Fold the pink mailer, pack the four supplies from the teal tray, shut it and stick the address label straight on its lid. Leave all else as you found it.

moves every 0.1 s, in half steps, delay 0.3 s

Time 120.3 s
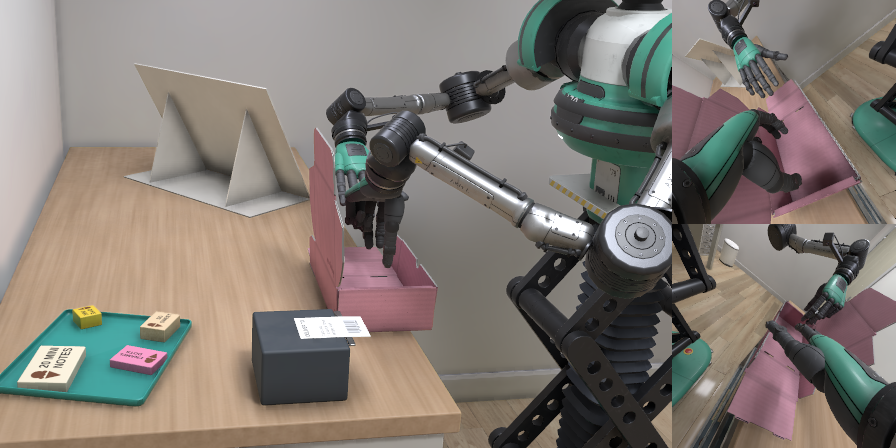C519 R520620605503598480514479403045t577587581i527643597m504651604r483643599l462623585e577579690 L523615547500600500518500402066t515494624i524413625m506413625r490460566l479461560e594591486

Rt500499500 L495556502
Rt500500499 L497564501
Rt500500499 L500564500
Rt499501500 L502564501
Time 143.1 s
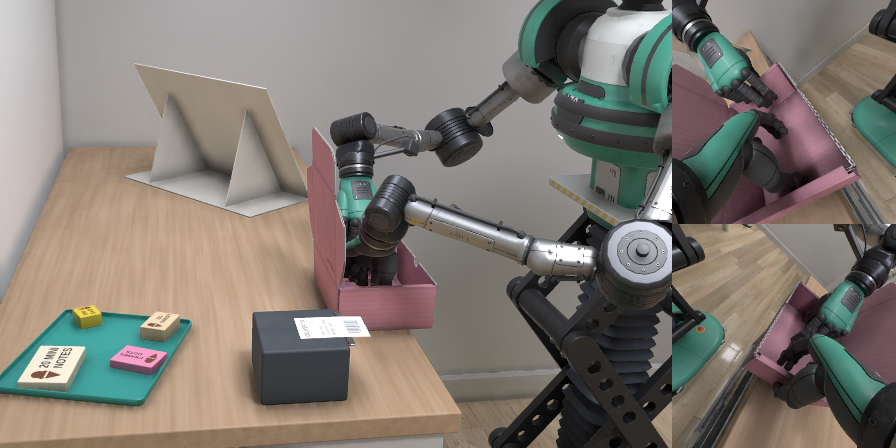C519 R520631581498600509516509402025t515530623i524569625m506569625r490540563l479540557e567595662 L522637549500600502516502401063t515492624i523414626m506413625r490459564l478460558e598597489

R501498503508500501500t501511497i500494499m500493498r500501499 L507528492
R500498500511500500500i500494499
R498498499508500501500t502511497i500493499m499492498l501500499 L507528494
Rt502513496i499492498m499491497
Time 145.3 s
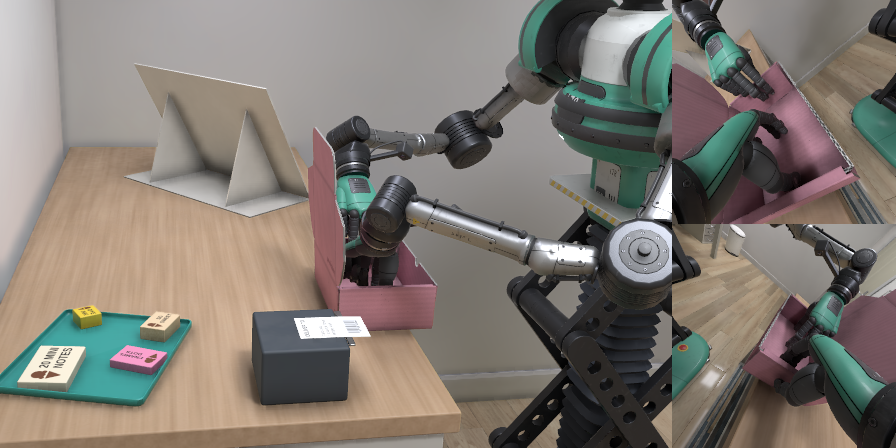C519 R520630583502599485517484403011t515535623i523561625m506561625r490543558l479541553e574598667 L522637548500600501516501401064t514492624i523413625m506412625r490459564l478460558e598597489

R499504502464500492500t505533483i498486494m499486492
R500504500467500491500m499485491
R499504497477500493500t506533482i497485493m500485491
hold
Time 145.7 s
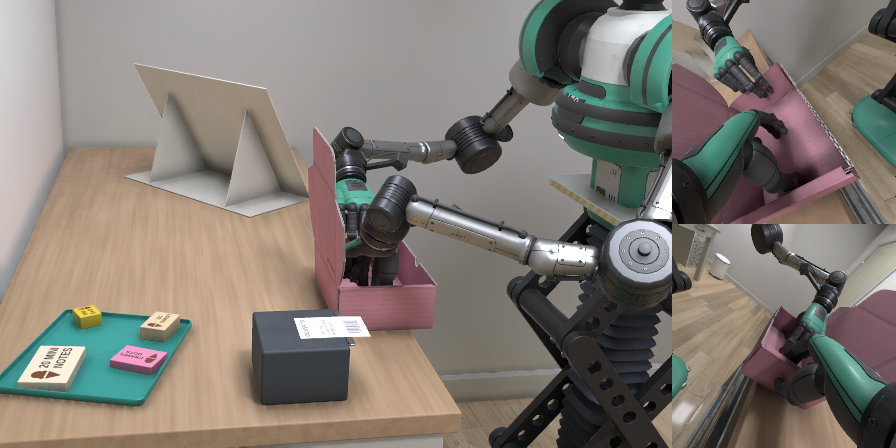C519 R520630584505593463516463409009t515537623i524561625m506561625r490544559l479541552e580601668 L522637548499600501516501401064t514492624i523413625m506413625r490459564l478460558e598597489

Rt506533482r500500498l500500499
hold
hold
R500500494515500500500
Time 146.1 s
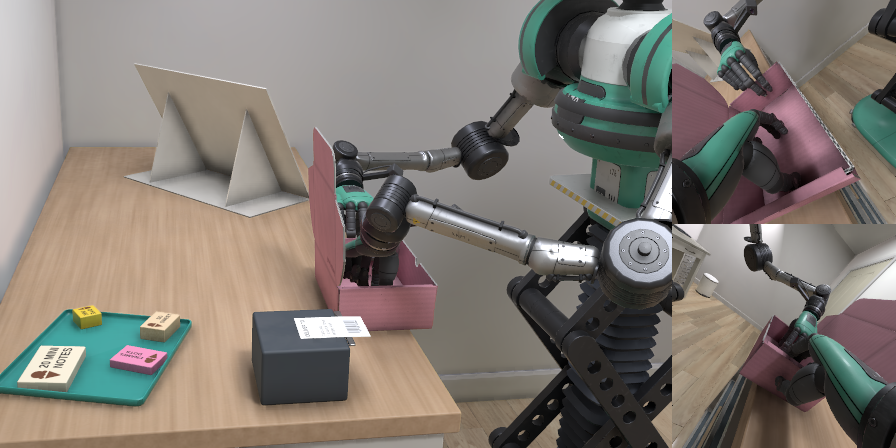C519 R520630584507586449515449415005t515539622i523559624m506558624r490543559l478541552e583603667 L522637548500600501516502401064t514492624i523413625m506413625r490459564l478460558e598597489

R500498494531500504500
R502500490539500505500
R501500487539500505500t505531483i498485494m498485491r500500499
R501500487540500503500t505533482i497481493m498481490 L505528493
R502502486540500501500
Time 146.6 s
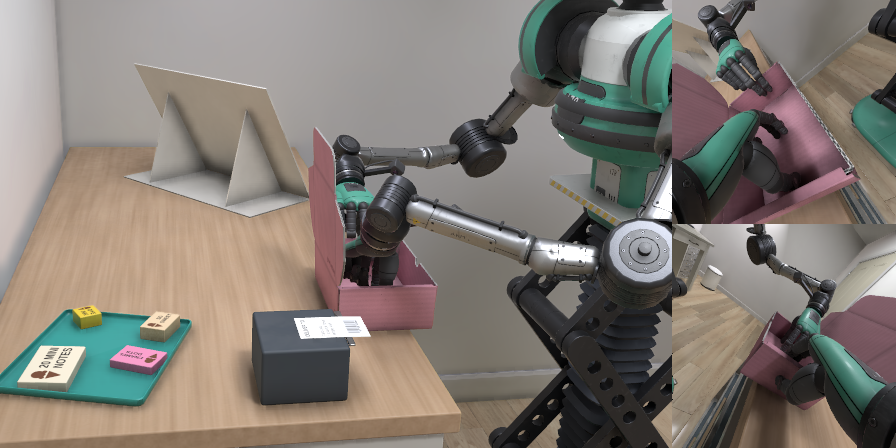C519 R520630584505591458515458411004t515540621i523559624m507559624r490543557l478541551e581601668 L522637548500600501516502401064t514492624i523413625m506413625r490459564l478460558e598597489

R500502485542500502500
R498504484544500503500t506536479
R497504486542500504500
R498504488537500504500
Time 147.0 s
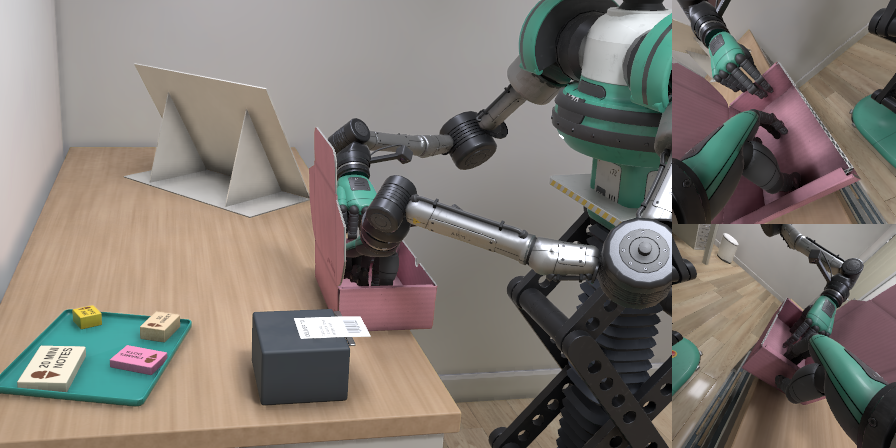C519 R520630584501598482516482403003t515540622i522558624m506558624r490543554l478541551e575598668 L522637548499600501516502401064t514492624i523413625m506413625r490459564l478460558e598597489

R497504492514500502500t506538477i499485493m499485492
R496504498488500497500
R497502501472500495500t506539477i498487494m499486493
R497502503468500493500
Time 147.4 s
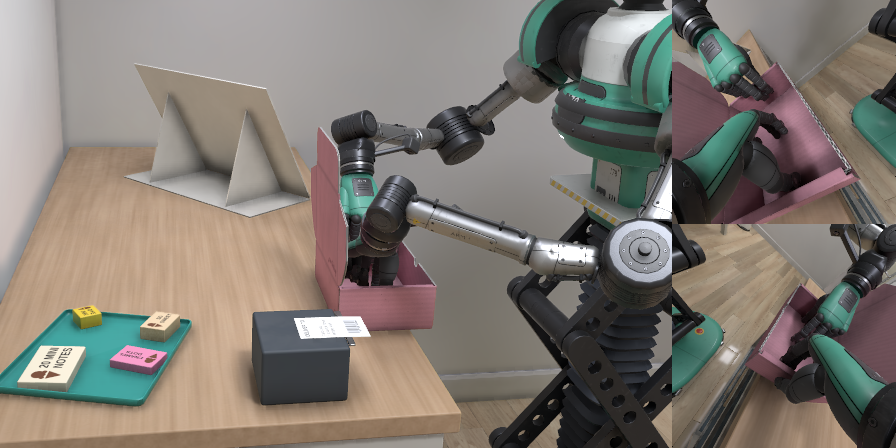C519 R520630583498600509516509402003t515538623i522556624m506556623r490543556l478542551e567595663 L522637548499600501516502401064t514492624i523413625m506413625r490459564l478460558e598597489

R497504501468500493500
R496504500467500495500
R494504500467502495500
R494504500467502495500
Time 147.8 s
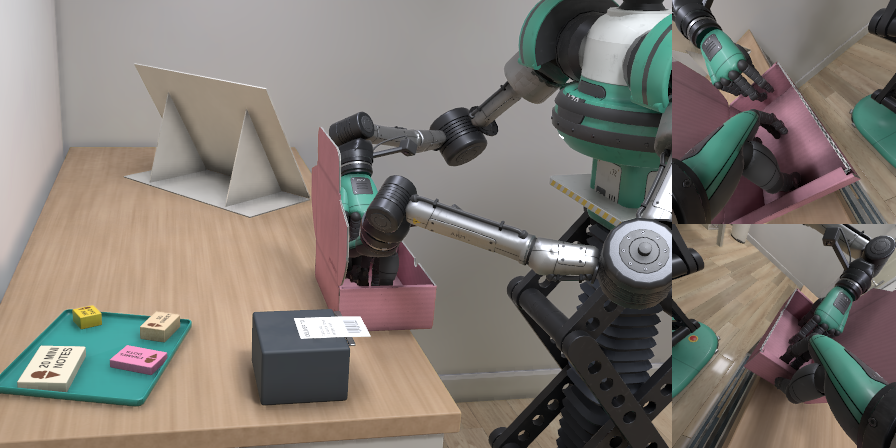C519 R520630583501600495517495401003t514538623i523556624m501556623r490543556l478542551e571596666 L522637548500600501516501401064t514492624i523413625m506413625r490459564l478460558e598597489

R496504500466502495500
R496504498466500495500
R494504498466500493500t507537479i498484493m505483491
R495504496468500493500
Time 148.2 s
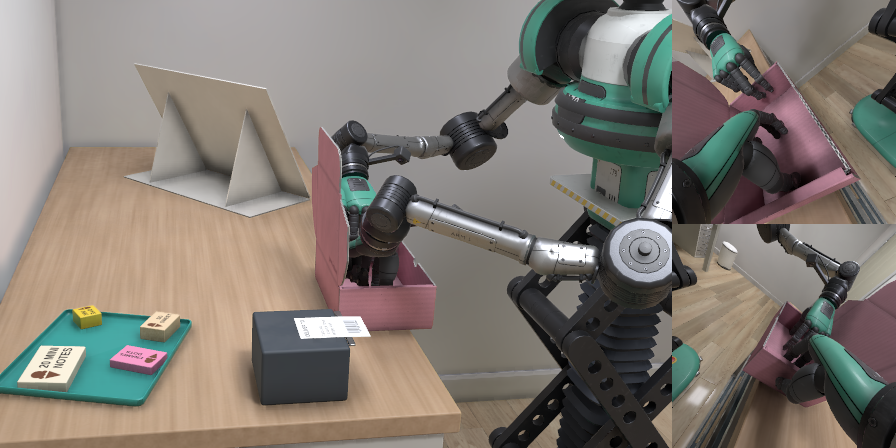C519 R520630584504596473516473405003t514539623i522557624m500557624r490543556l478542551e577599669 L522637548499600501516502401064t514492624i523413625m506413625r490459564l478460558e598597489

R496504494478502495500i498482492m505482489
R497502492
hold
hold
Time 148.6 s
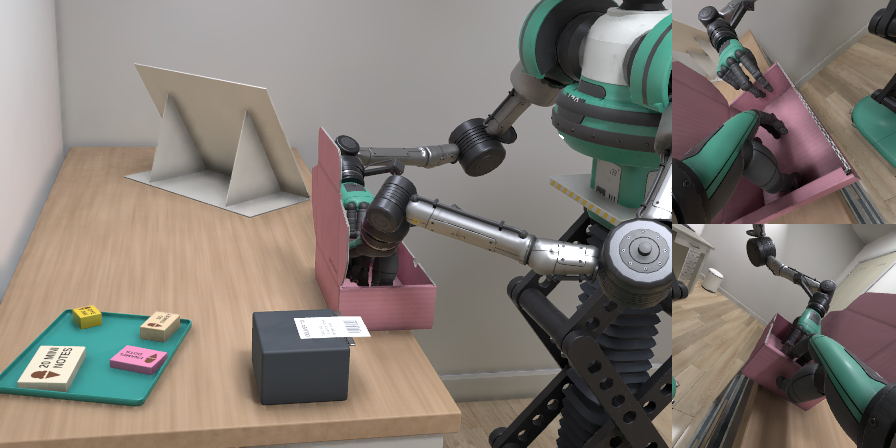C519 R520630584507588453515452413004t513540622i521559625m500558626r490543556l478541551e581602668 L522637548499600501516502401064t514492624i523413625m506413625r490459564l478460558e598597489

R498500488509498499500
R498500484523498501500
R498500480532498502500
R498500480533498503500
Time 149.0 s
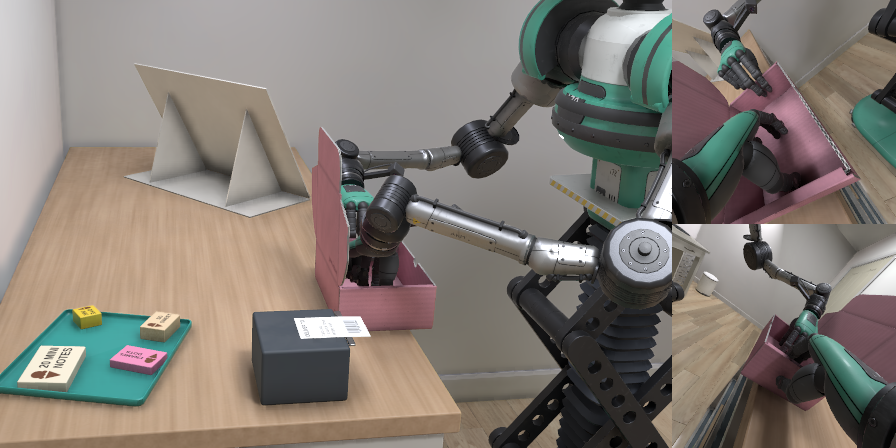C519 R520630584507587450514450414004t514540622i521560625m505558626r490543556l478541551e582602668 L522637548500600501516501401064t514492624i523413625m506413625r490459564l478460558e598597489

R499502482535498504500
R499502482535500504500
R498504484537500504500
R498504484535500504500t505536479m500483490
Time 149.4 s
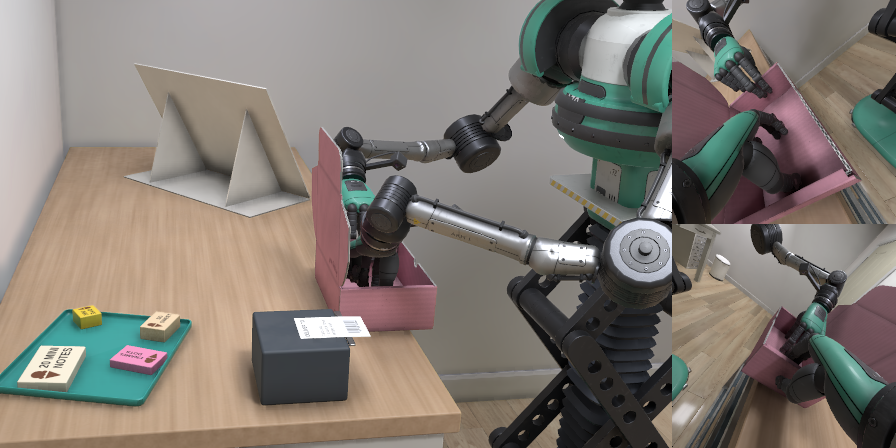C519 R520630583505594465516465408003t515540622i521559625m505558626r490543555l478541551e577599668 L522637548500600501516502401064t514493624i523414625m506414625r490459564l478460558e598596489

R497504486523500501500i500485494
R496504490511500500500
Rm497486492
hold
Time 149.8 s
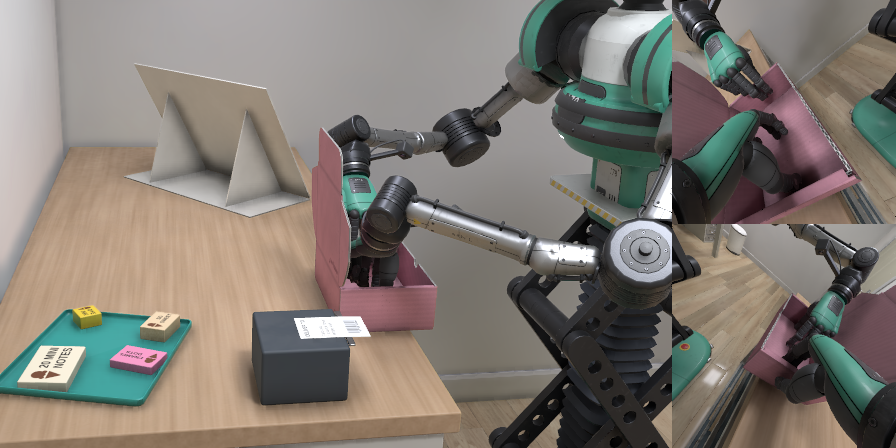C519 R520630582501600492517492402003t515538623i521557624m506556624r490543556l478541551e571596666 L522637548500600502516502401064t514494624i523415625m506414625r490459564l478460558e598596489

hold
R500508494t501532483i497490496m497489495
R500514494t500526488i498494498m498492497
R502520496501500498500t499522491i498496499m498494498
R501530498502500496500t500519492i499497499m500495498
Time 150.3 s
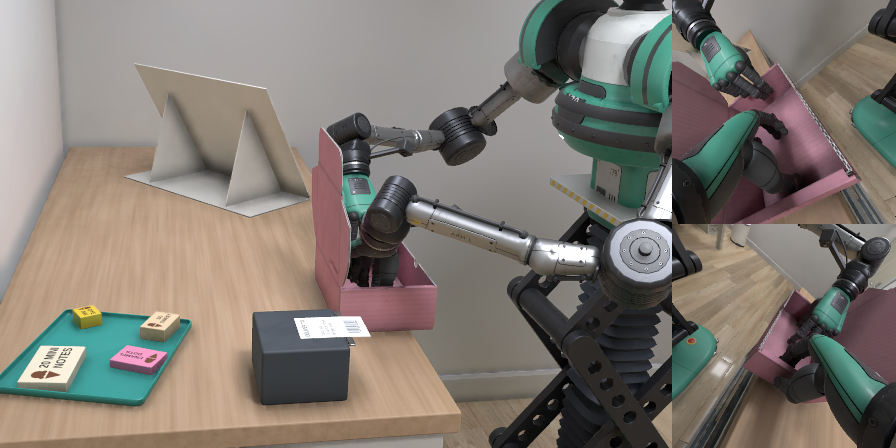C519 R520630582501600496517496401003t516538623i524556624m508556624r490543556l478541551e570596665 L522637548500600502516502401064t514494624i523415625m506414625r490459564l478460558e598596489

R502538501t502516494i499495498m499494497
R503544503504500495500t502515495m500495498
R505544504t502514496i500496499
Rt501513496i500497499m500496499
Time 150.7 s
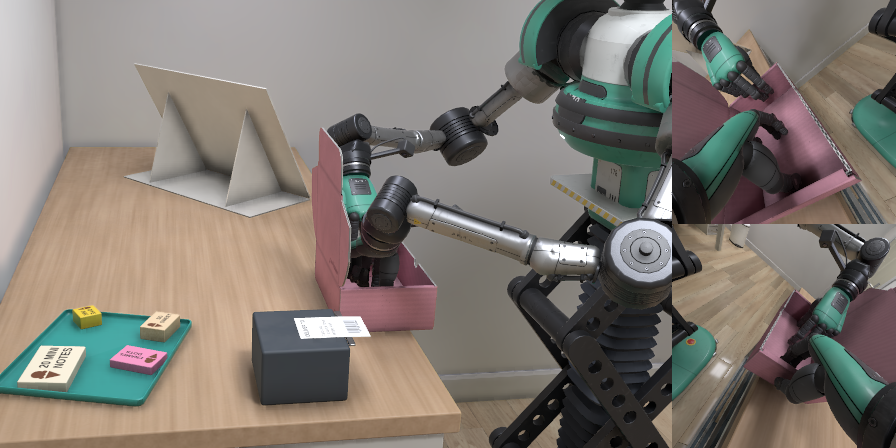C519 R520631582502600495517495402004t515538623i523557624m506556624r490543556l478541551e570596665 L522637548499600502516502401064t514494624i523415625m506414625r490459564l478460558e598596489

hold
Rt501512496
hold
Rt501511497
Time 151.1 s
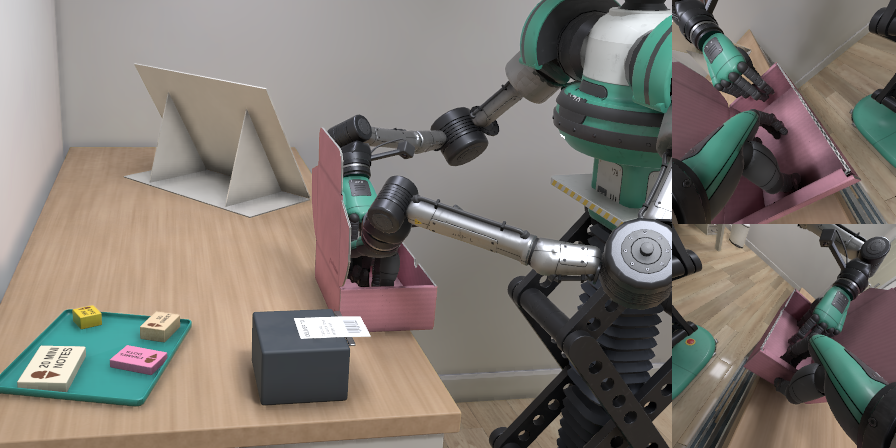C519 R520631582501600495517495402005t515537623i523556624m506556623r490544555l478542551e570596665 L523637548499600502516502401064t514493624i523414625m506414625r490459564l478460558e598596489

Rm500497499
Ri499498500
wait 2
R504542502505498493500 L504528495 B500500498
R504542500 L507528494 B501501497
R506542500505498493500 L507528492498498495500 B501502495
R507542499505498493500 L507528492 B502503493
R506542496505496493500 L511528489499496497500 B502503491
R507542494505496493500 L512528487499496497500 B502503489
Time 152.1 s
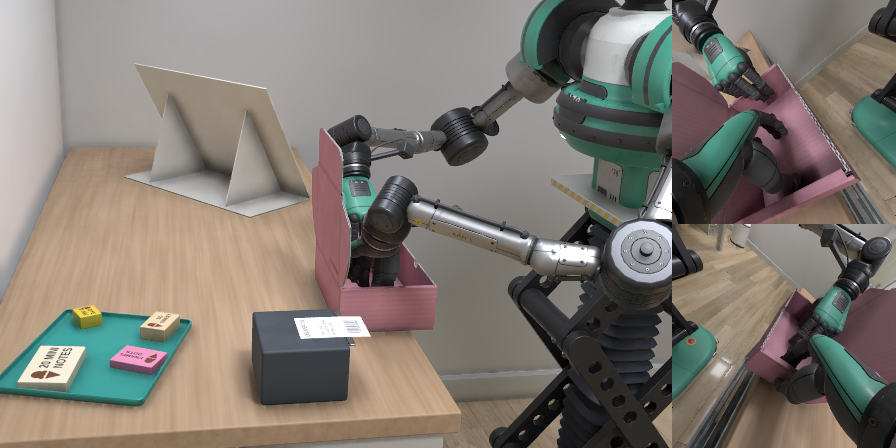C519 R520631582501600495517495402005t515537623i523557624m506556623r490544555l478542551e570596665 L523637548499600502516502401064t514493624i522414625m506414625r490459564l478460558e598597489

R507542494505496493500 L512528487499496497500 B502504488
R509542493503494493500 L514528486498496495500 B503505486
R510542491503494493500 L517528485498494495500 B503505485
R509542489505494493500 L516528483499494497500 B503505483
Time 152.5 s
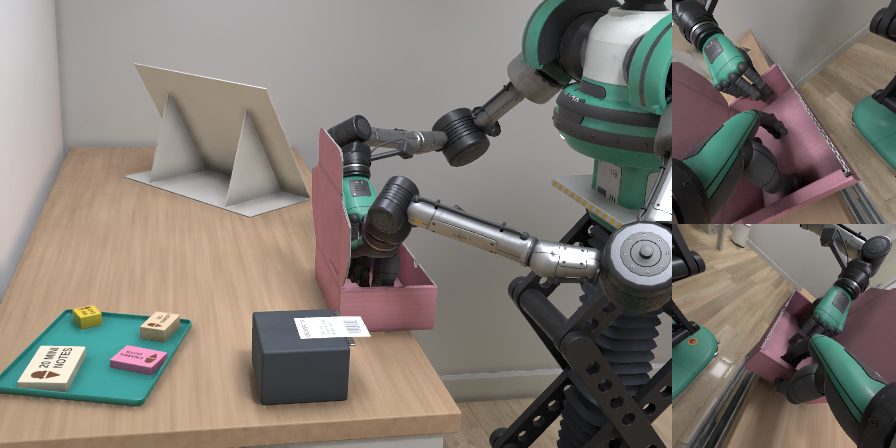C519 R520631582501600496517496402005t515537623i523557624m506556623r490543554l478542551e571596664 L523637548499600502517502401064t513493624i522414625m506414625r490459564l478460558e597597487

R511542489505492493500 L518528483499494497500 B504506482
R512542487505492493500 L520528482499494497500 B505506480
R512542487505492493500 L521528480498492495500 B505507479
R510542487504492495500 L521528480498492495500 B504507478
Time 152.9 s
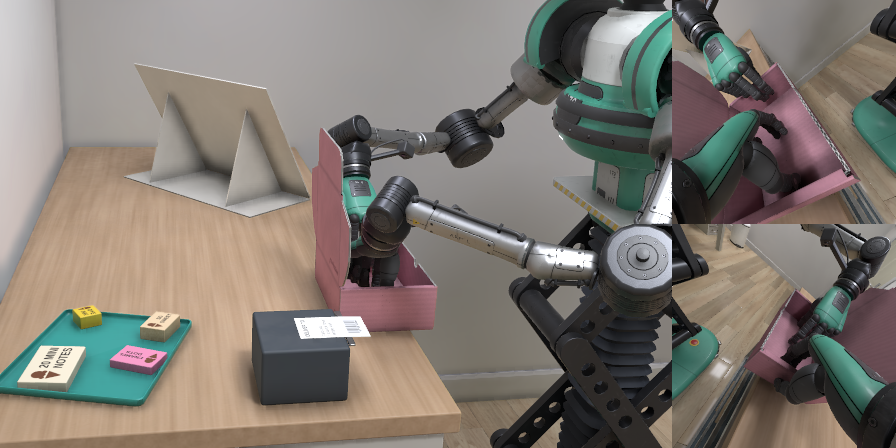C519 R520631582501600496517495402005t515536623i523556624m506556623r490543554l478542551e573596663 L523637548500600502517502401064t513493624i522414625m506413625r490459564l478460558e596597483

R510542487503490493500 L521528480499492497500 B504507478
R511542483503490493500 L522528479499490497500 B505507476
R513542484503490493500 L524528479497490497500 B505508476
R513542484505490493500 L524528479498490495500 B505508475
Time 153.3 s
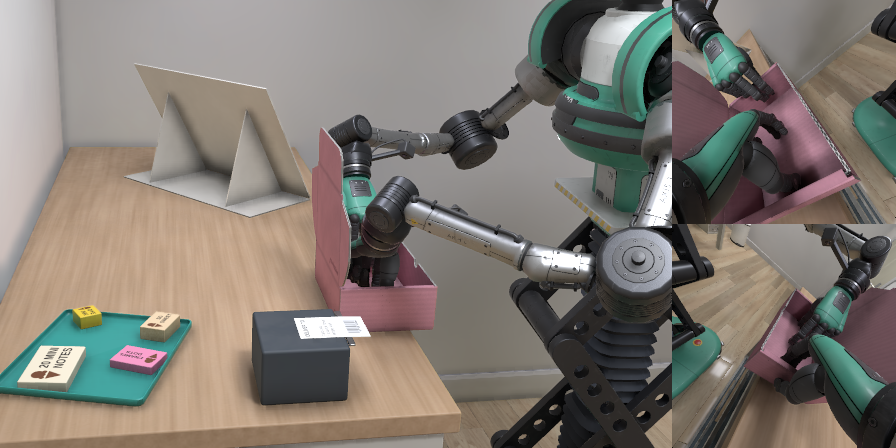C519 R520631582501600496517496402005t515536623i522556624m506556623r490543554l478542551e574596660 L523637548500600502516502401064t514493624i522414625m506414625r490459564l478460558e593596479

R513542484505490493500 L524528478499492497500 B505508474
R513542484503490493500 L524528478499490497500 B506508474
R513542484503490493500 L524528478497490497500 B506509474
R513542484503490493500 L524528478498490495500 B506509474
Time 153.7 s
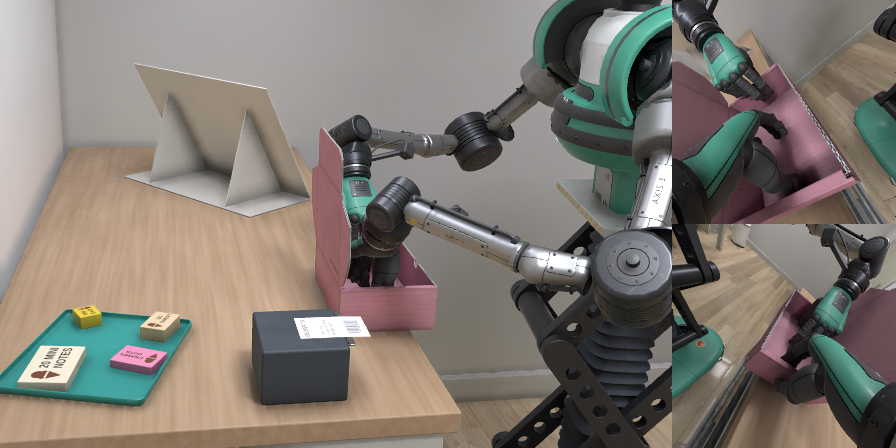C519 R520631582501600496517496402005t515536623i522556624m506556623r490543554l478542551e577596658 L523637548500600502517502401064t513493624i523414625m506414625r490459564l478460558e590595473

R514542482503490493500 L524528478497490497500 B505509473
R512542481505490493500 L524528478497490497500 B505508474
R514540482505488493500 L524528478499490497500 B505508474
R513540484503488493500 L524528478497490497500 B506508474
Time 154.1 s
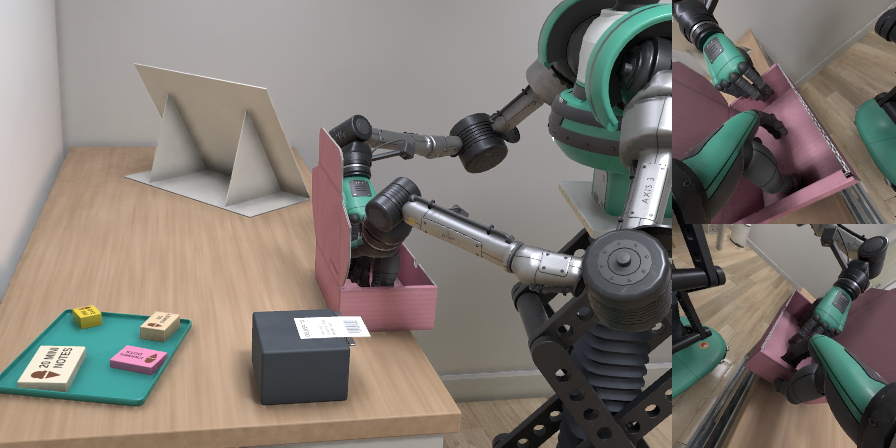C519 R520631582501600495517495402005t515536623i522556624m506556623r490543554l478542551e579597655 L523637548500600502517502401064t513493624i523414625m506414625r490459564l478460558e585594467

R513540484503490493500 L524528479497492497500 B506508475
R513540484503492493500 L522528479497492497500 B505508476
R511540485503492493500 L521528480497492497500 B505507477
R511540485503490493500 L521528480497492497500 B505507477
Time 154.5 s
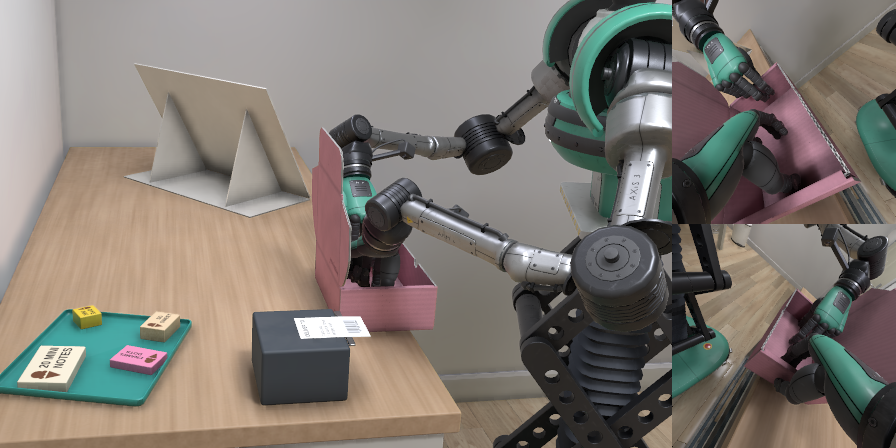C519 R520631582501600496518496402005t515536623i522556624m506556623r490543554l478542551e580597652 L523637548499600502517502401064t513494624i522415625m506414625r490459564l478460558e581591462

R512540486503490493500 L519528480497492497500 B505507478
R510540487503492493500 L518528482497492497500 B504507479
R509540489503494493500 L518528482497492497500 B504506481
R511540489503494493500 L516528483497492497500 B504506482
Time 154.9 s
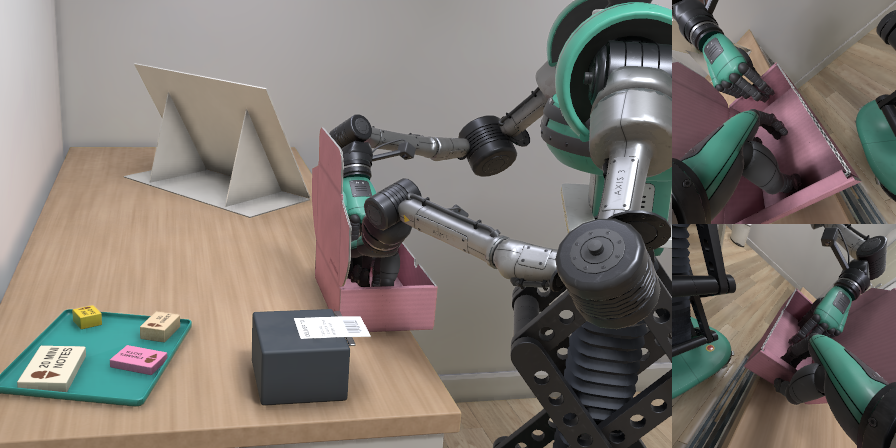C519 R520631582500600496517496402005t515536623i522556624m506556623r490543554l478542551e582597650 L523637548500600502516502401064t514494624i522415625m506414625r490459564l478460558e575587457

R510540491503494493500 L515528485497494497500 B503505484
R507540492504494491500 L512528486497494497500 B503505485
R507540492503494493500 L512528486 B503504486
R509540495 L512528487499496497500 B503504488
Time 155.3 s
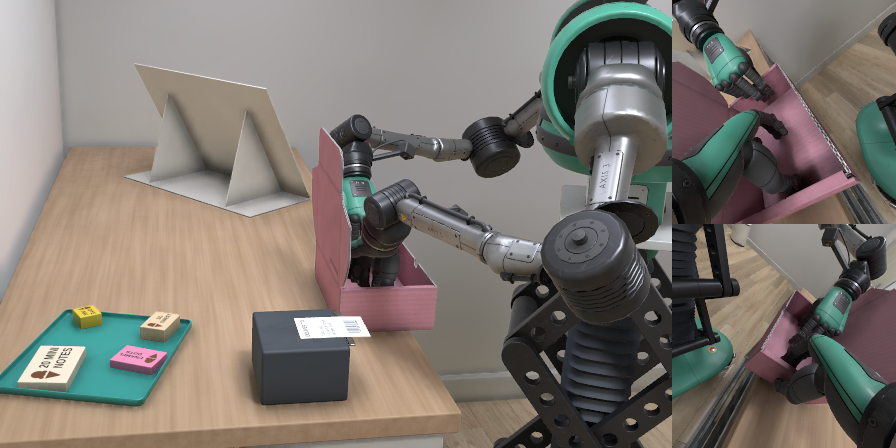C519 R520631582500600496517496402005t515536623i522556624m506556623r490543554l478542551e583597647 L523637548500600502517502401064t514494624i523415625m506414625r490459564l478460558e570584454

R506540496503496493500 L509528489497496497500 B502503490
R507540499 L508528490 B501503492
R507540499 L507528492498498499500 B501502493
R506540500 B501502495
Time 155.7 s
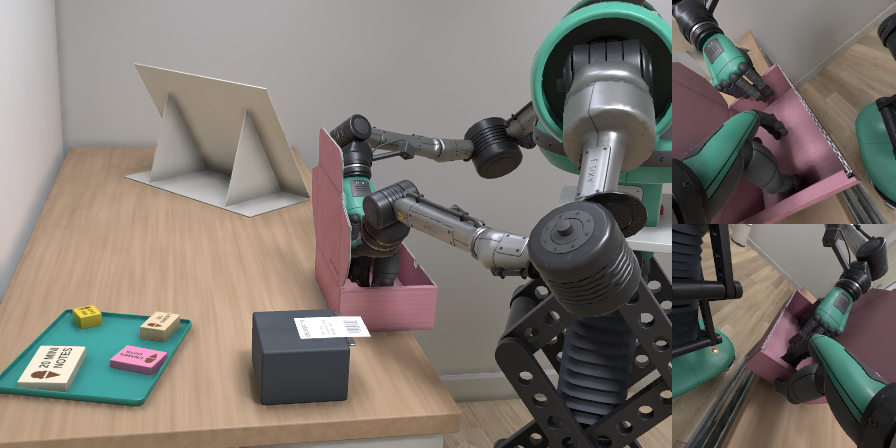C519 R520631582500600496517496402005t515536623i522556624m506556623r490543554l478542551e584597646 L523637548500600502516502401064t514495624i523416625m506415625r490459564l478460558e566581452

R506540500501498492500 L504528495497498497500 B501501497
hold
hold
R496502500500500500500 L496502500500500500500
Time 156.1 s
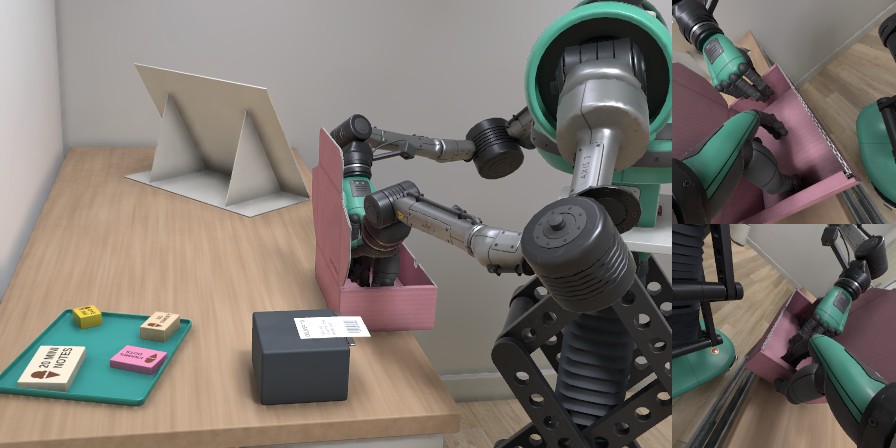C519 R520631582500600496517496401005t515536623i522556624m506556623r490543554l478542551e584597645 L523637548500600502516502401065t514495624i522416625m506415625r490459564l478460558e564580450

Rt502518494i500495498m500495499
Rt502519493i499493497m499493497 L495500502
Rm499491496 L500492500
Ri499492497 L500482500
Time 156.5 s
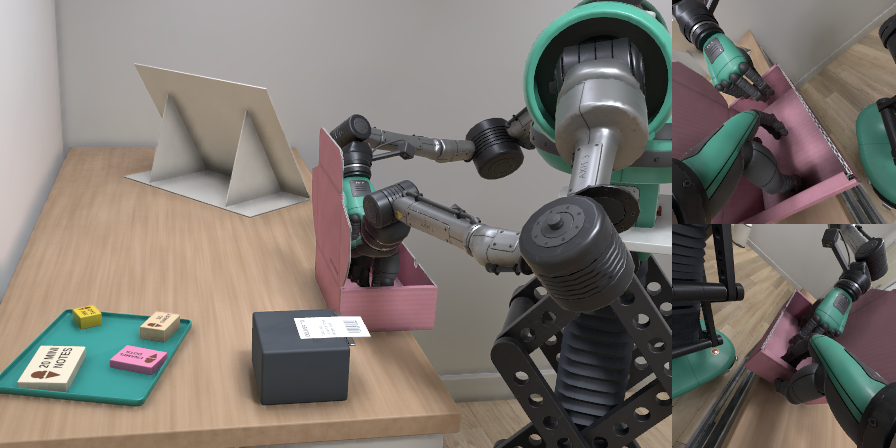C519 R520631582500600496518496402005t515536623i523557624m506556623r490543555l478542551e584597645 L523637548500600502516502401064t514494624i523415625m506414625r490459564l478460558e564579450

L500482500t499500500i500499500r500500502l501500501
R497506503501502498500 L495490502
R489506517501508498500 L479498515501508498500
R479506530501516498500 L459500531501516498500
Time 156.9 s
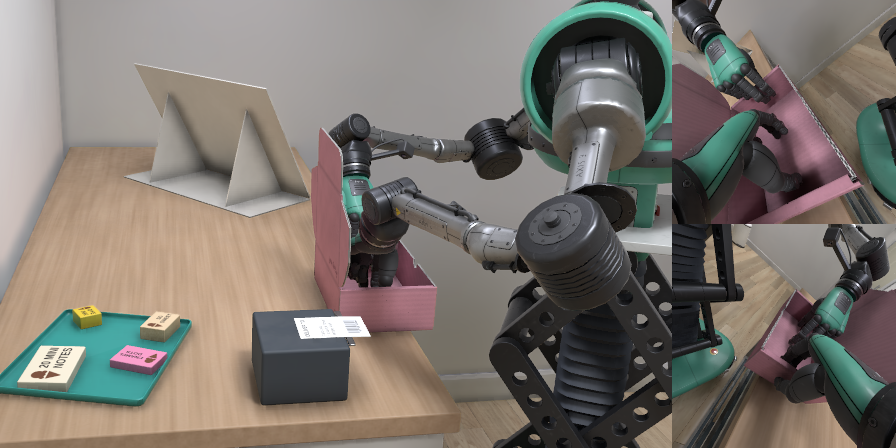C519 R519631582500600495518495402004t515538623i523557624m506557624r490543556l478541551e584597645 L522635548500600502516502401065t515493624i523414626m506413625r490459564l478460558e563579450

R473506541503522499500 L447500541500522500500
R471506544502524501500 L446502543500522500500
R471506544502524501500 L447500541500522500500
R474506543501522498500 L449500540500522500500
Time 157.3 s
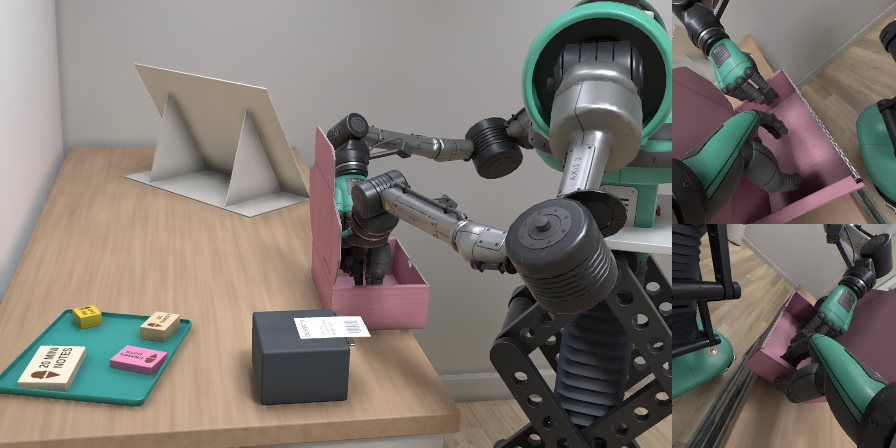C519 R518631585500600495513495401004t515538623i524557624m506557624r490543556l478541551e585596646 L519634551501600502511502401065t515494624i523413626m506413625r490460566l479460559e560582454

R472506542503522499500 L447500541500522500500
R471506540503524499500 L447502541500522500500
R471508540502524501500 L447500541500522500500
R471508538500522500500 L448500542500520500500
